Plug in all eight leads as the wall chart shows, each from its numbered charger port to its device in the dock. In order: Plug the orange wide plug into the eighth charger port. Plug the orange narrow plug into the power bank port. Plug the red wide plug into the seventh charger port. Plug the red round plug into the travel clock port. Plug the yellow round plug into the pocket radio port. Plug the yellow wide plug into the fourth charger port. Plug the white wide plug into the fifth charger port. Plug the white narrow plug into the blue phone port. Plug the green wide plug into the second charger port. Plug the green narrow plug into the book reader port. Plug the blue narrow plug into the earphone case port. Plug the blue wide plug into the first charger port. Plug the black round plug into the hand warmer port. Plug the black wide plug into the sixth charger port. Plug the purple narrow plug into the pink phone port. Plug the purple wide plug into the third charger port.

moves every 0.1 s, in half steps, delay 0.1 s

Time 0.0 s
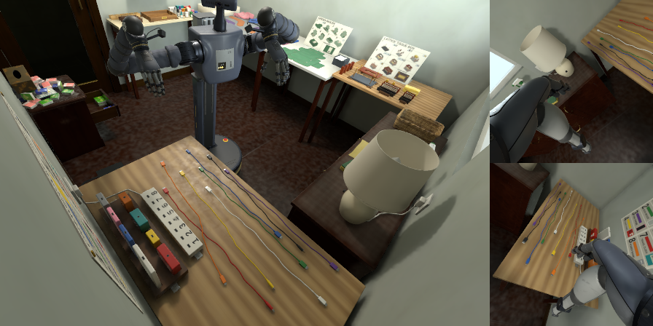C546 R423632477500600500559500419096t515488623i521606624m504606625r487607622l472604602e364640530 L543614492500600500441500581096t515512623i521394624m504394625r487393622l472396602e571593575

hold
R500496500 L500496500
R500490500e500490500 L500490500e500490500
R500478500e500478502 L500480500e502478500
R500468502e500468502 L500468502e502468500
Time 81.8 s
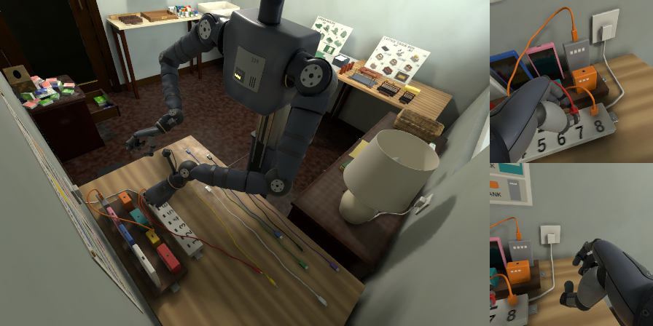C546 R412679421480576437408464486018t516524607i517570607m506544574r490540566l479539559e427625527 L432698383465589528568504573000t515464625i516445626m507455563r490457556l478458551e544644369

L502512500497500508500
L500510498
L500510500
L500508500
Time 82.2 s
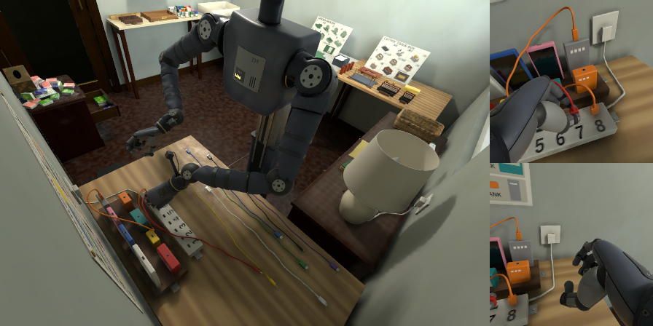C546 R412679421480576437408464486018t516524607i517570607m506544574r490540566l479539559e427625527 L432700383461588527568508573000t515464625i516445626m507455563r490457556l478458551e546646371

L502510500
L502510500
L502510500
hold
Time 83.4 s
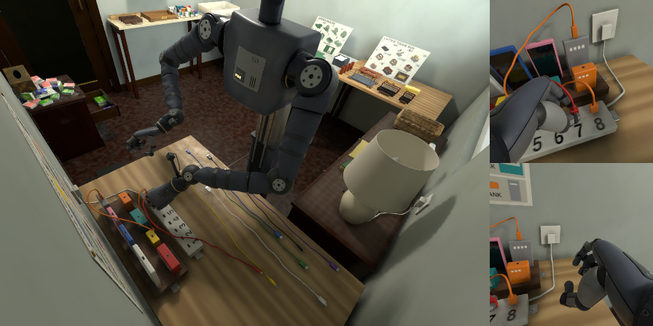C546 R412679421480575437408464486018t516524607i517570607m506544574r490540566l479539559e427625527 L432702383460587527568509573000t516463624i516445626m507455563r490457556l478458551e546647372

L506526498
L504520500
L506520500
hold
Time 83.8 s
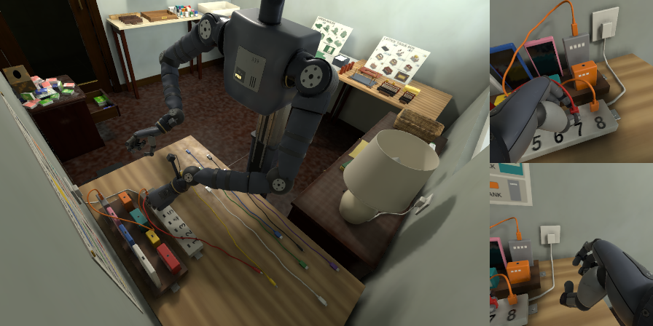C546 R412679421480575437408464486018t516524607i517570607m506544574r490540566l479539559e427625527 L432703383459587527568509573000t516463624i517445626m507455563r490457556l478458551e546647373

hold
L504512500t502477490i504523489m500501500r500500501
L502506500t500493496i501507496m500502503r500502503l500500502
L502504500t499512500i499488500m499502508r500502505l501503505
Lt499518501i498481500m499501509r500502508l501503507e495494492
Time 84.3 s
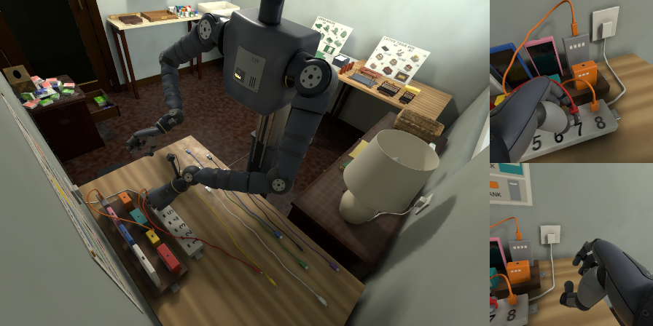C546 R412679421480576437408464486018t516524607i517570607m506544574r490540566l479539559e427625527 L432703383460588527568509573000t516464624i516444625m507456565r490459558l478458552e546647373

L502502500t499519501i499480500
L500498498t499512500i499490500r500500504l500500504
Lt499507500m500500502
L500498500t499504500i500501500r500500501
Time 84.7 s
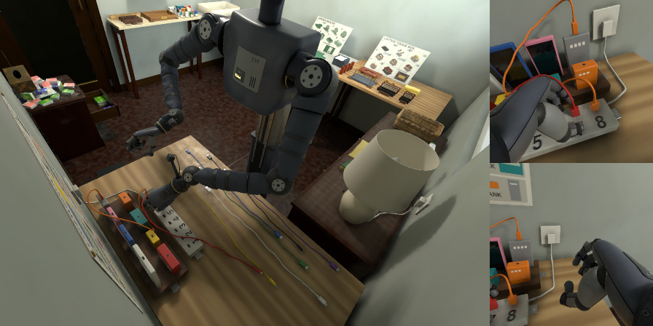C546 R412679421480576437408464486018t516524607i517570607m506544574r490540566l479539559e427625527 L433703383461588527568508573025t515481624i515425625m506457573r490460565l478461559e546646372

L508482495
L517464491t499500500
L527454488t500498500
L535452490t500497500
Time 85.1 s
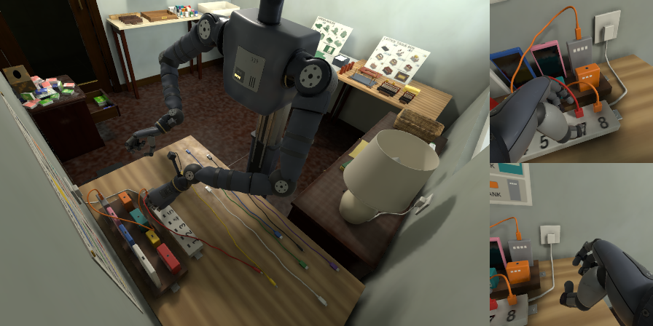C546 R412679421480576437408464486018t516524607i517570607m506544574r490540566l479539559e427625527 L435698382461588526568508573027t515484624i515425625m506457574r490460566l478461560e548645370

L546450491
L550448495
L542456497
L532468498
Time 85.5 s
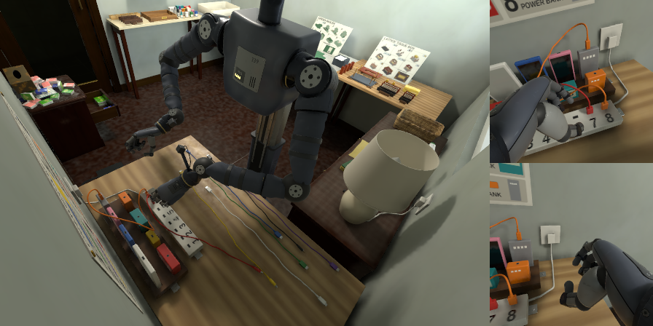C546 R412679421480575437408464486018t516524607i517570607m506544574r490540566l479539559e427625527 L444687380460588526568509573025t515481624i515425625m506457574r490460566l478461560e557643364

L516484499
hold
L500500500
hold
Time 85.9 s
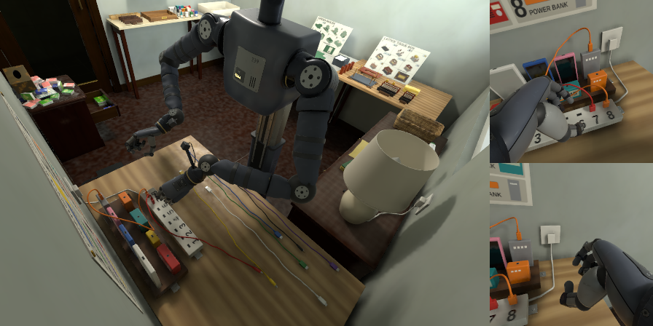C546 R412679421480576437408464486018t516524607i517570607m506544574r490540566l479539559e427625527 L447684380461588526568508573025t515481624i515425625m506457574r490460566l478461560e561642362

hold
L500500500i500499500
Lt500506501i499492501
Lt500517501i500484501
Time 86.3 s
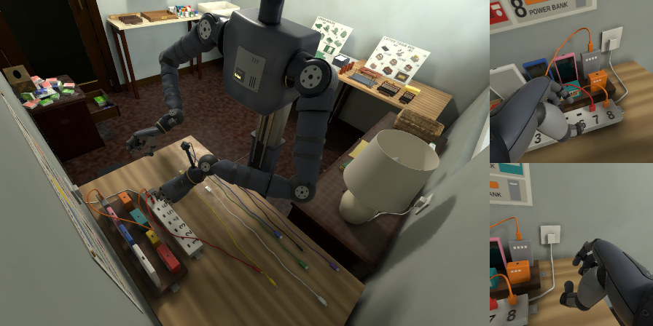C546 R412679421480576437408464486018t516524607i517570607m506544574r490540566l479539559e427625527 L448684380461588527568508573025t515481624i515425625m506457574r490460566l478461560e561642362

Lt500525500i500475500
Lt500524498i500478498
hold
hold
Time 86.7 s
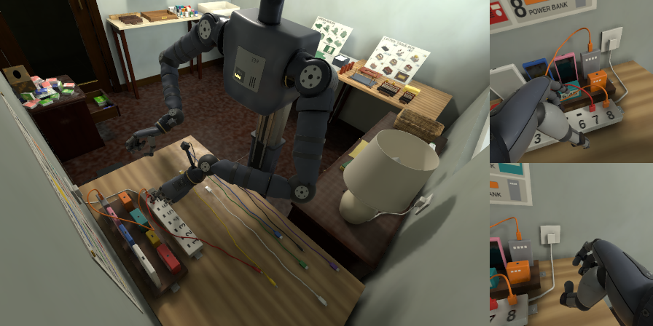C546 R412679421480576437408464486018t516524607i517570607m506544574r490540566l479539559e427625527 L447684380461588527568508573067t515508624i515396624m506457574r490460566l478461560e561642362

hold
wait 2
Rt501499502i499503504
Rt501491511i498512513
Rt501479517i498525516
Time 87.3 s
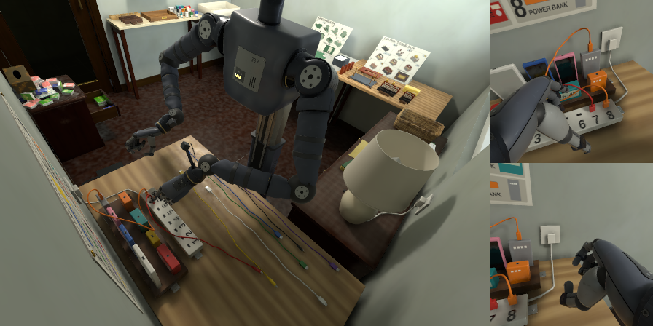C546 R412679421480576437408464486020t517523608i516572611m506544574r490540566l479539559e427625527 L447684380461588527568508573070t515512623i515396624m506457574r490460566l478461560e561642362

Rt500470513i500526511
Rt499475505i501520503
Rt498486500i501510499
Rt498494499
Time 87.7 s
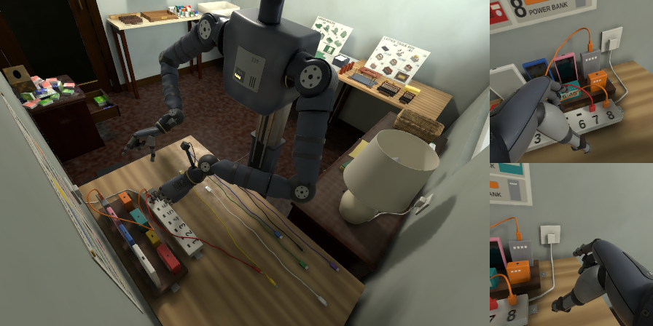C546 R412679421480576437408464486068t517491624i515604624m506544574r490540566l479539559e427625527 L447684380461588527568508573070t515512623i515396624m506457574r490460566l478461560e561642362

hold
hold
R513490491501500492500t500503501i500496501 L525492478498502496500t500492501i500504501e516482475
R529482484503500482500t500512502i500488502 L549484457495502490500t500485501i500512501e537466457
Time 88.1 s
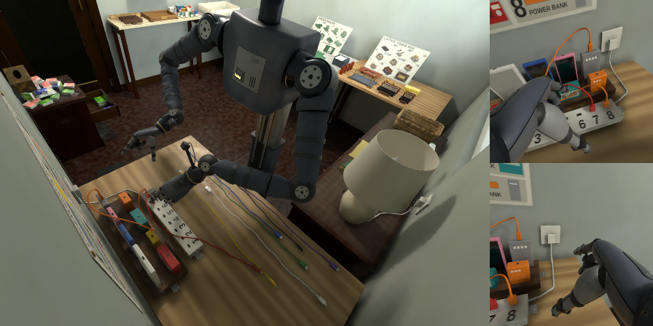C546 R412679421481576438407465486072t515488623i515606624m506544574r490540566l479539559e427625527 L448684380461588527568508573069t515511623i515397624m506457574r490460566l478461560e561642362

R542472475502500474500t500516501i500488501 L570476439491502489500t500485498i500511500e555454452
R550468469504500470500i500487500 L580474431491502487500t500488493i500508498e563448454
R554466468506500468500t500509500i500489500 L584474428491502487500t501488485i500509488e567442456
R552466471504500466500t500513500i500488500 L582474429489500487500t501490485i501512482e568438460
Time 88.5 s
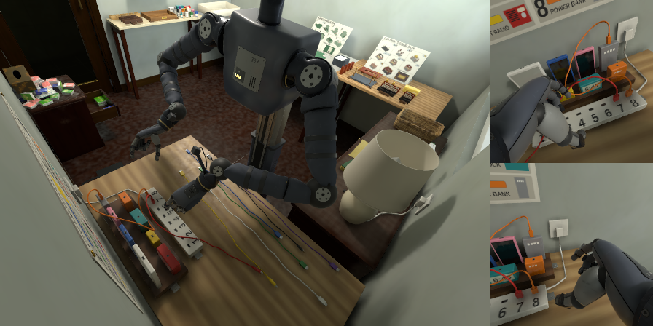C546 R422674415496580440402484486047t515504624i516589625m506544574r490540566l479539559e425626524 L464679366469593522570506572043t515492619i515411624m506457574r490460566l478461560e572633353

R550468471504502466500t500514500i500488500 L582472429489500487500t501489490i501510485
R550468471506502466500i500488500e489510459 L582474431491502485500t501489496i501509494
R552468471506500466500t500509500i500489500e489510455 L582474431491502485500t501489499i501510499
R552468471504500466500t500509500i500495500e491510456 L584474428491502487500t501490499i501512500
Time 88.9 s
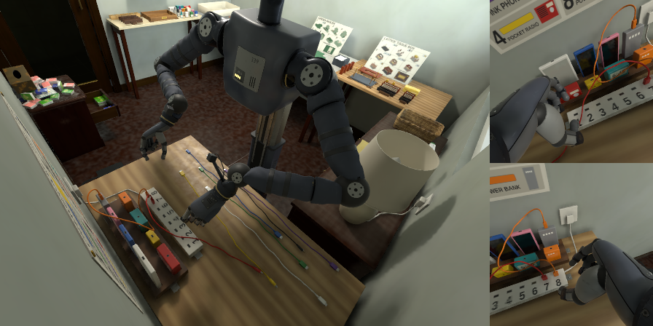C546 R434667409515580443401510487025t515518625i516573625m506544574r490540566l479539559e424628517 L482674351479597515571504571021t517478607i516427608m506457574r490460566l478461560e586619346

R552470471504500466500t500498500 L584474428491502487500t501494500i501505500
R550468471504502466500t500503499i500493499m500500499r500500499l500500499 L582474429489502487500i501505500
R550470471506502468500t500503500i500498500m500499500r500501500l500499500 L582482431489502487500t500503500
R550470471506500468500t500505499i500498499r500500499 L582494431491500487500t500501500
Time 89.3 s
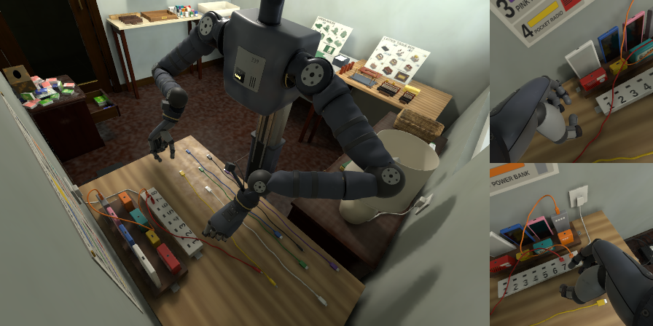C546 R446660403535576445407534489018t515523624i516567625m506544574r490540566l479539559e423631507 L500669336489599508572503569008t518470607i518436608m506457574r490460566l478461560e600604344

R552470471504500466500t500502500i500502500m500500501r500500501l500500501 L580518431493500488500t500502499
R550470471504500466500i499501500e505512450 L578540433493500490500t500497498i500504498m500500499r500500499l501500499
R548472471504500468500e505510450 L574556437495502492500t500498500i499500500m500499500r501500500l501500500
R542476475504500472500e509510455 L568558441496502494500t500497500i500502499r500500499l500500499
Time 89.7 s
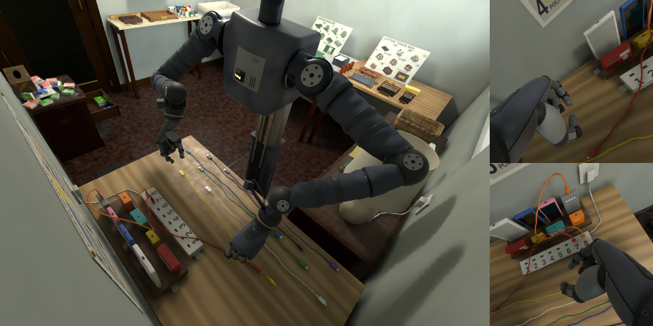C546 R457654397552567447418556491015t515526624i515568625m507544575r490540566l478539560e424635496 L517674322497600503572501569007t518470605i518439607m506457574r490460566l479461559e609593346

R533482482505502478500e510508467 L557548452496500496500t500499501i500498501m500500501r500500501l500500501
R521488489503502486500 L542536465496500496500i500499500l500500501
R510494495500500494500 L521520483l501500500
L506506496
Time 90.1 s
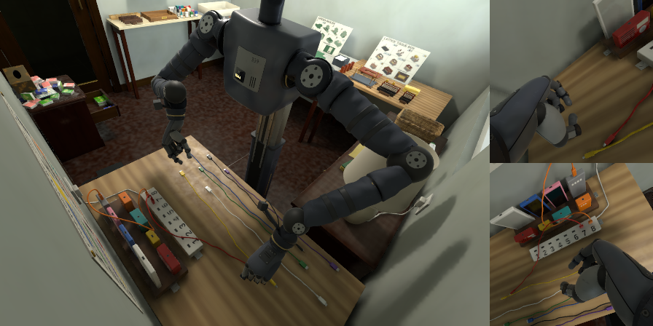C546 R464650394560561448427568493015t515526624i515568625m507544575r490540567l478539560e426636489 L528683313500600500573500569007t518469607i518437608m506457574r490460566l479461560e612591348

hold
hold
hold
hold
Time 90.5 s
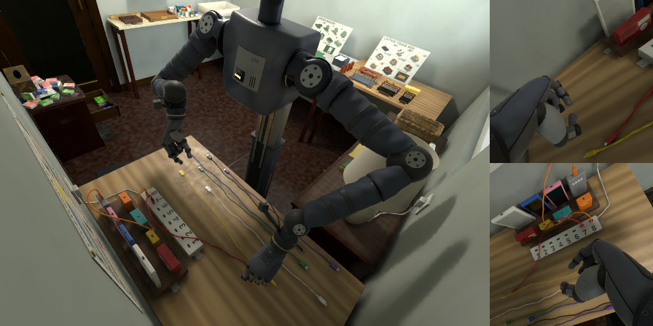C546 R464650394561560448427568493015t515526624i515568625m507544575r490540567l478539560e426637489 L529683312500600500573500569007t518469607i518437608m506457574r490460566l479461560e612592348

L513528513500492500500
R500500500 L526558526500484500500
L534578534500480500500
L538580534500480500500
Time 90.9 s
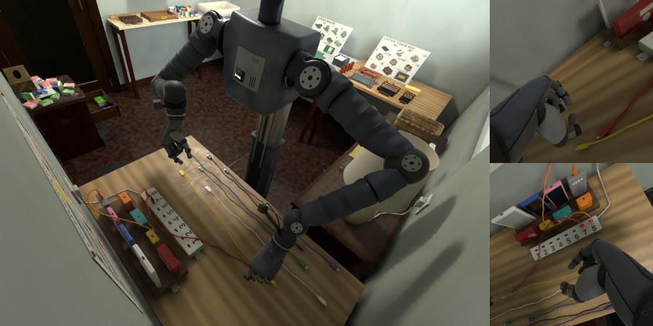C546 R464650394561560448427568493015t515526624i515568625m507544575r490540567l478539560e426637489 L532691316500600500567500574007t518469607i518437608m506457574r490460566l479461560e612594349

L532568530500482500500
L524550523500488500500
L513526511500494500500
hold
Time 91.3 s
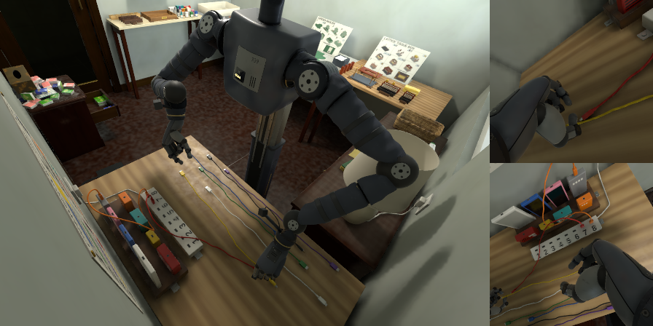C546 R464650394561560448427568493015t515526624i515568625m507544575r490540567l478539560e426637489 L538704322500600500559500581007t518469607i518437608m506457574r490460566l479461560e612602351

hold
L512516495500490498500e494508498
L521534491498480498500e492520503
L517542491498484500500
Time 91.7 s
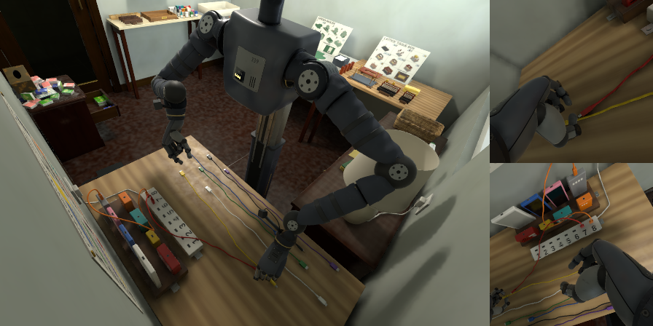C546 R464650394561560448427568493015t515526624i515568625m507544575r490540567l478539560e426637489 L540707321500600500555500584007t518469607i518437608m506457574r490460566l479461560e612603352

L508542497500492500500
L500532502
L492522507
L487510509
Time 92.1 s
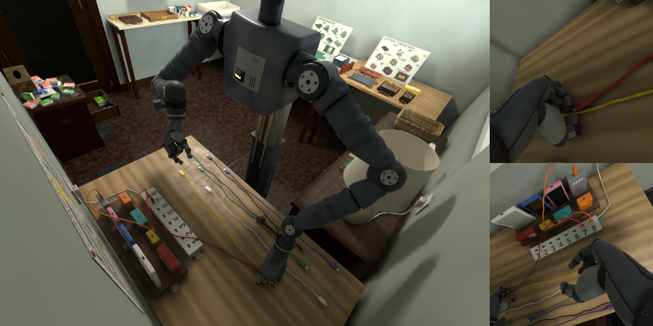C546 R464650394561560448427568493015t515526624i515568625m507544575r490540567l478539560e426637489 L541715321500600500550500587007t518469607i518437608m506457574r490460566l479461560e610609353

L483504511
L481500511
L481500511
L489500509
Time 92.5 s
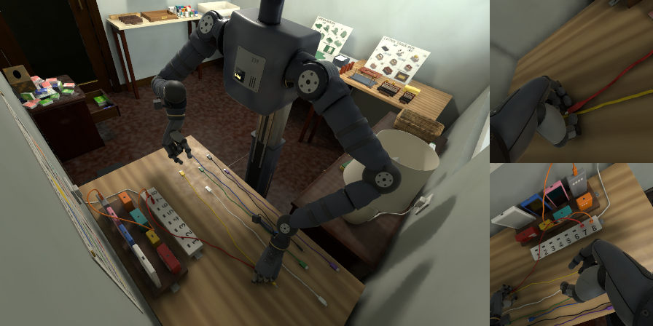C546 R464650394561560448427568493015t515526624i515568625m507544575r490540567l478539560e426637489 L537716323500600500550500587007t518469607i518437608m506457574r490460566l479461560e608612354

L496500502
hold
hold
hold
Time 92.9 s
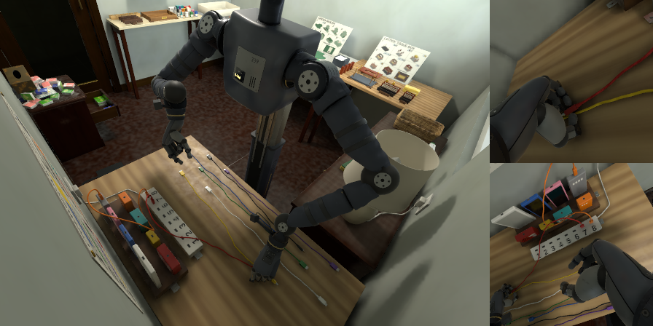C546 R464650394561560448427568493015t515526624i515568625m507544575r490540567l478539560e426637489 L537716323500600500550500587007t518469607i518437608m506457574r490460566l479461560e607613354

Lt500495500i500505500
hold
Li501505500
Li501505500
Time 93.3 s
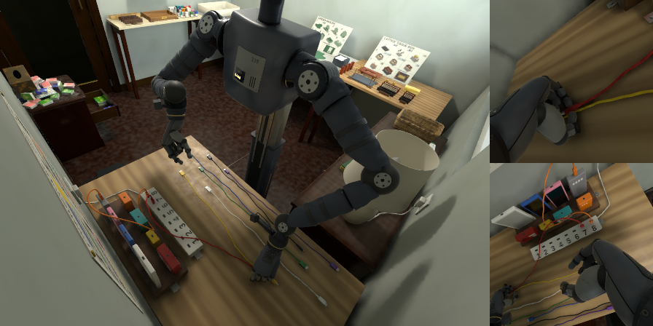C546 R464650394561560448427568493015t515526624i515568625m507544575r490540567l478539560e426637489 L536716323500600500550500587001t518465607i518441608m506457574r490460566l479461560e607613354

Li500499500
Lt500498500
Lt500497499
Lt500496500
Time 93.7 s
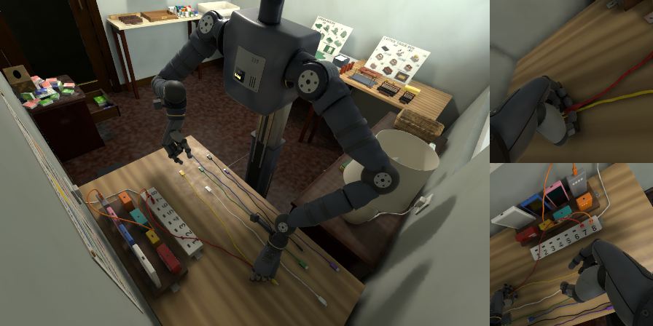C546 R464650394561560448427568493015t515526624i515568625m507544575r490540567l478539560e426637489 L536716323500600500550500587001t518464607i518440608m506457574r490460566l479461560e607613354

L500500500
hold
Lt500496499
hold
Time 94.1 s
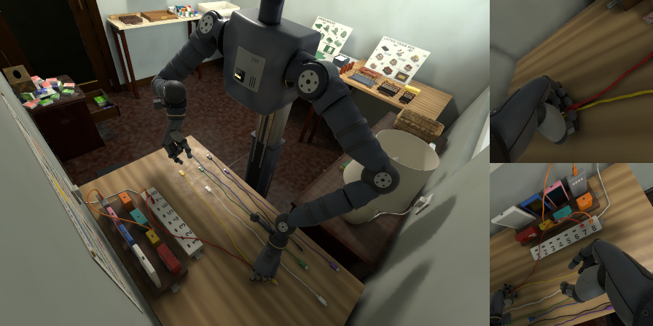C546 R464650394561560448427568493015t515526624i515568625m507544575r490540567l478539560e426637489 L537716323500600500550500587000t517462607i518439608m506457574r490460566l479461560e607613354

hold
Lt500499499
Lt500498498i500503499m500500499r500500499
Lt501496497i501505498m500500497r500500497l500500498
